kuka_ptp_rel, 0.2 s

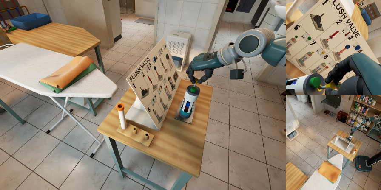R joints 117 68 -112 102 108 -52 -36, 560 -249 227, 24 -12 -96, 49 87 1, 8, tips 15 34 124, 24 55 125, 6 60 125, -10 43 56, -22 41 51. Torso joints 671. Base. Head -3 45. Camera 134 -9 575, 71 -3 -70, -5 -100 0

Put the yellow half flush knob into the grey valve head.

PTP_REL {A1 -0.50, A2 0.02, A3 -0.07, A4 0.06, A5 -0.26, A6 0.49, A7 -0.06}
GRIP(0.0)
